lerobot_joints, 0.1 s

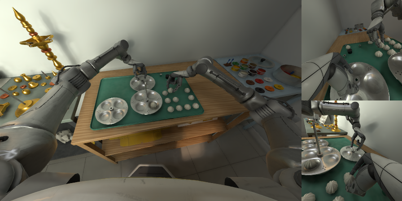R joints 46 49 -39 107 86 -66 13, 615 -123 69, -30 27 -91, 67 74 0, 16, tips 15 27 134, 17 72 135, 7 47 71, -11 44 63. L joints 69 32 -50 57 105 -73 -25, 744 83 56, -36 -19 -91, -47 88 0, 24, tips 14 -23 135, 17 -78 136, 7 -47 80, -11 -43 71. Torso joints 643. Camera 133 0 536, 63 1 -78, 2 -100 0
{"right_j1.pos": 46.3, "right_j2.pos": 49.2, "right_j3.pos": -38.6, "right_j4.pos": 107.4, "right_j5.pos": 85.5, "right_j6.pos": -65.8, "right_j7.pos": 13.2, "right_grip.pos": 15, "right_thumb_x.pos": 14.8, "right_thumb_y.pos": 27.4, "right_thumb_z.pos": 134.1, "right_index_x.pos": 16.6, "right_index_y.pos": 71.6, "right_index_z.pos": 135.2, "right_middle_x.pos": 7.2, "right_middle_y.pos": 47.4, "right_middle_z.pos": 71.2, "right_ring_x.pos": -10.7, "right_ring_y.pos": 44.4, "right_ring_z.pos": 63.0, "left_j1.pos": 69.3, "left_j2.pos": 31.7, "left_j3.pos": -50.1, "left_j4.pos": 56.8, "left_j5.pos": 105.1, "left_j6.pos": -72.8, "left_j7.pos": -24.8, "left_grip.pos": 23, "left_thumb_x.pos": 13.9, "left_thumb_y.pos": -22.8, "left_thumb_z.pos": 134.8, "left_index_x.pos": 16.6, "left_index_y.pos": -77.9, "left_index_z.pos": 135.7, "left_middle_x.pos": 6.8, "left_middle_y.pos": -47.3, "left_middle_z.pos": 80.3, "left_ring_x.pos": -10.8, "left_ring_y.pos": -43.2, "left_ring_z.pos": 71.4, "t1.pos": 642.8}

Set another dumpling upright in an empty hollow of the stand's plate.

{"right_j1.pos": 48.3, "right_j2.pos": 46.9, "right_j3.pos": -40.3, "right_j4.pos": 112.0, "right_j5.pos": 81.6, "right_j6.pos": -66.3, "right_j7.pos": 21.2, "right_grip.pos": 1, "right_thumb_x.pos": 14.6, "right_thumb_y.pos": 34.1, "right_thumb_z.pos": 133.0, "right_index_x.pos": 17.2, "right_index_y.pos": 65.1, "right_index_z.pos": 133.6, "right_middle_x.pos": 7.2, "right_middle_y.pos": 48.4, "right_middle_z.pos": 69.2, "right_ring_x.pos": -10.7, "right_ring_y.pos": 44.6, "right_ring_z.pos": 62.7, "left_j1.pos": 69.3, "left_j2.pos": 31.6, "left_j3.pos": -50.1, "left_j4.pos": 56.7, "left_j5.pos": 105.1, "left_j6.pos": -72.8, "left_j7.pos": -24.8, "left_grip.pos": 23, "left_thumb_x.pos": 13.8, "left_thumb_y.pos": -22.8, "left_thumb_z.pos": 134.8, "left_index_x.pos": 16.5, "left_index_y.pos": -77.4, "left_index_z.pos": 135.6, "left_middle_x.pos": 6.8, "left_middle_y.pos": -47.4, "left_middle_z.pos": 80.5, "left_ring_x.pos": -10.7, "left_ring_y.pos": -43.2, "left_ring_z.pos": 71.5, "t1.pos": 642.7}
